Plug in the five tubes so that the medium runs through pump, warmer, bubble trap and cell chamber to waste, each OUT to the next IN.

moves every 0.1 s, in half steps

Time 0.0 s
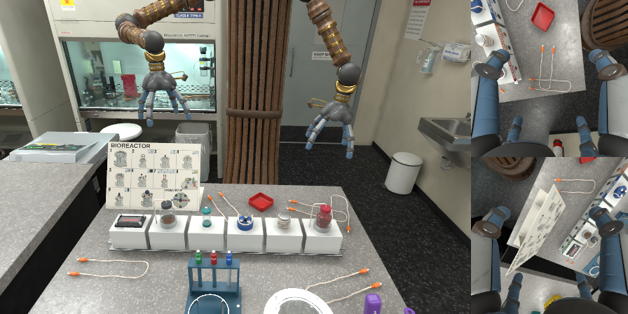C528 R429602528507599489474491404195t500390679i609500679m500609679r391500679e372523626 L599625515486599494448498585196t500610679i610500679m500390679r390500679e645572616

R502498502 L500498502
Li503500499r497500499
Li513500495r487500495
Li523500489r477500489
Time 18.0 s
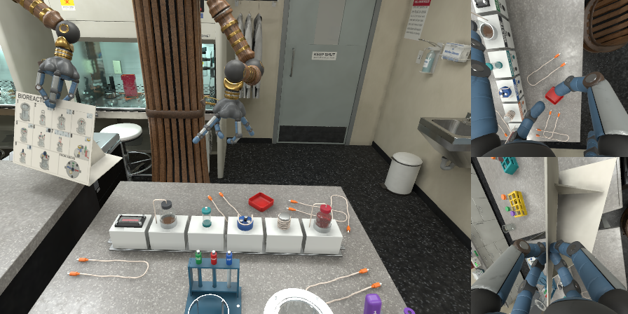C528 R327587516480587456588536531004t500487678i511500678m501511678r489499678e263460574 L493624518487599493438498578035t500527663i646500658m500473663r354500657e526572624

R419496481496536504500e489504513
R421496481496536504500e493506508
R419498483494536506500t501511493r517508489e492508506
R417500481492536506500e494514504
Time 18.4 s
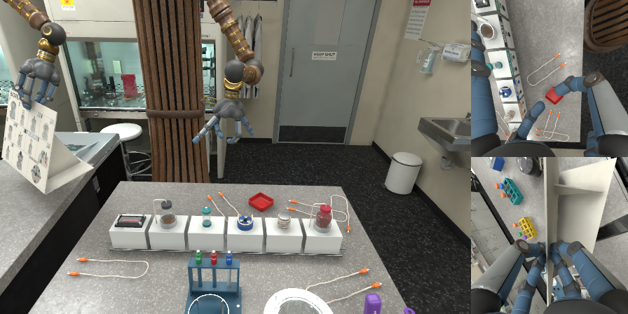C528 R305587510465585462592539502004t500487678i511500678m501511678r489499678e260460578 L493624518487599492438498578035t500527663i646500658m500473663r354500657e526572624

R417508481492536506500t501511493
R415520481492534506500t501511493r516508490
R421542483490532507500t501511494
R431562484491530509500t501511494e507568482
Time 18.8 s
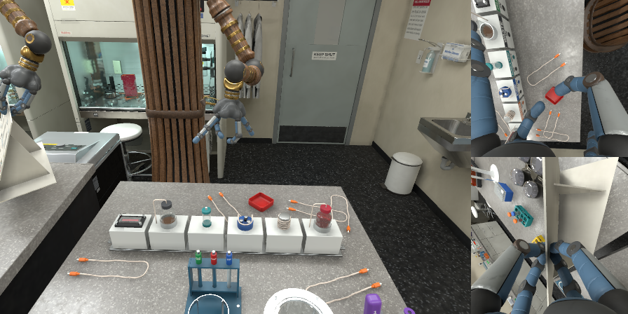C528 R286593506452582469588542476004t500487678i511500678m501511678r489499678e258468579 L493624518487599492438498578035t500527663i646500658m500473663r354500657e526572624

R451576487493524508500t501511494e512578475
R474582494492518506500t501511493r516509490e513584479 Le500494494
R492574499t501511493e504596500
R502564504t502511493e493604520
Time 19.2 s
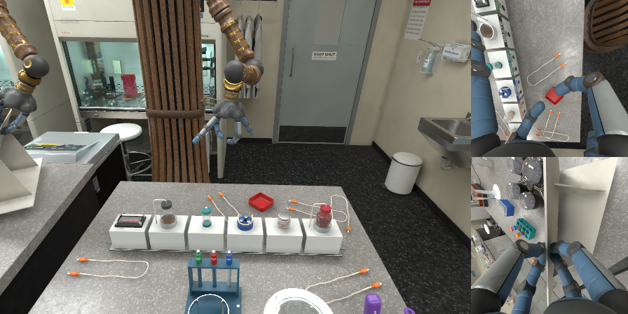C528 R278609504445579473582544462004t500487678i511501678m501511678r488499678e259486577 L493625518487599493438498578035t500527663i646500658m500473663r354500657e526572624

R502542504t502510494i480496487e493580522
R502530506t502511493e501552510
R504512502t502511494e504526502
R506502502t502511493m497480487e504512498
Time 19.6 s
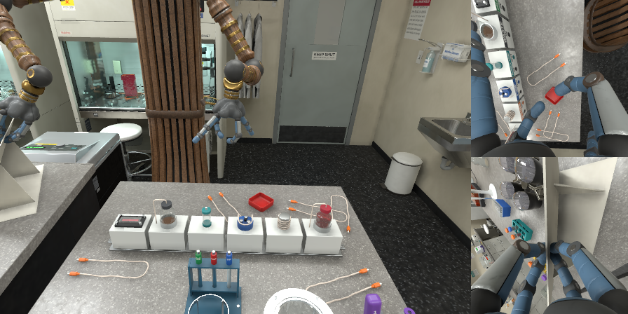C528 R278618504445579472581544462004t500487678i511501678m501511678r489499678e258498581 L493624518487599492438498578035t500527663i646500658m500473663r354500657e526572624

Rt502511493e504504496
Rt502511493
Rt502510494
Rt502510494
R502496504t502510494
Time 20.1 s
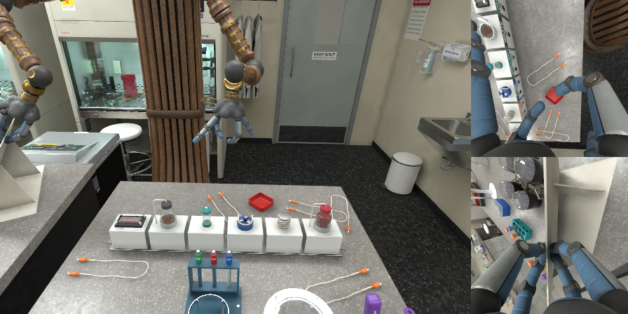C528 R278618504445579472582544462004t500487678i511501678m501511678r488499678e257498581 L493624518487599493438498578035t500527663i646500658m500473663r354500657e526572624

R504496504t502511494r516510490
Rt502511494
Rt502511493
Rt502510493m497479487
Rt502510493
R500498504500500500500t501505497i489498494m498489494r508504495
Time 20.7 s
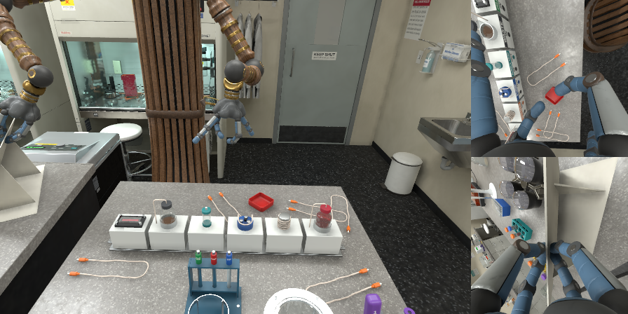C528 R278618504445579472582544462004t500487677i511501678m501511678r488500678e258498581 L493624518487599493438498578035t500527663i646500658m500473663r354500657e526572624

Rt500500501i499500500m500499500r501500500
Rt500499500i501500500m500501500r499500500
Rt500499500i502500500m500502500r498501500
Rt500498499i502500499m499502499r498501499
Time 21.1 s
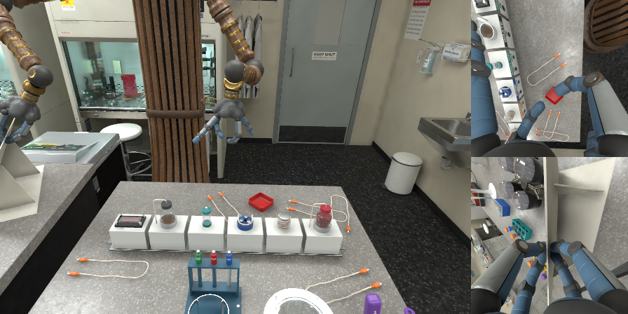C528 R278618504445579472582543462009t500485678i514501679m501514679r487499679e257498581 L493624518487599492438498578035t500527663i646500658m500473663r354500657e526572624

Rt500498499i502500499m499502499r497501499
Rt500491500i510499499m499510499r490501500
Ri513499500m499513500r490501501
Rt500493501i512498500m499512500r492500501
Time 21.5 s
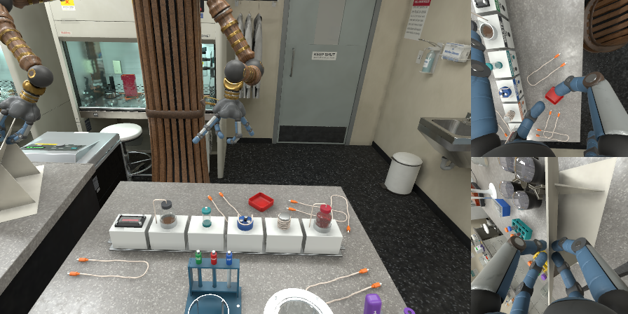C528 R278618504445579472582544462024t500478678i521501678m501521678r479500678e257498581 L493624518487599493438498578035t500527663i646500658m500473663r354500657e526572624

Ri505499501m499505501
Ri500500501m500500501
R502498502m500498501
hold
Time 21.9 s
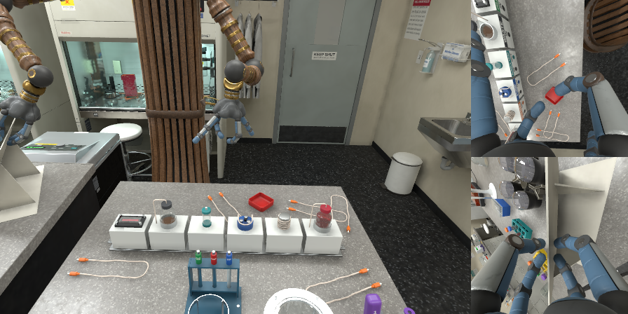C528 R278618504445579472582544462031t500475679i526500679m500525679r476500679e258498581 L493624518487599493438498578035t500527663i646500658m500473663r354500657e526572624

Ri499500500
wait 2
R504488506
R513474509
R523454513
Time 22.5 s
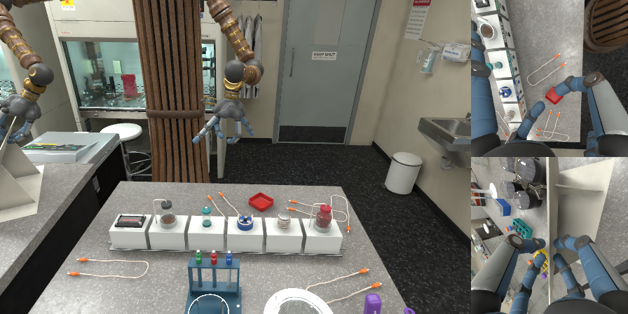C528 R280615504445579472582543462030t500475679i525500679m500525679r476500679e257497581 L493624518487599493438498578035t500527663i646500658m500473663r354500657e526572624

R533436518e500462492
R541426521500498500500
R551422521502490502500
R555430521502480504500
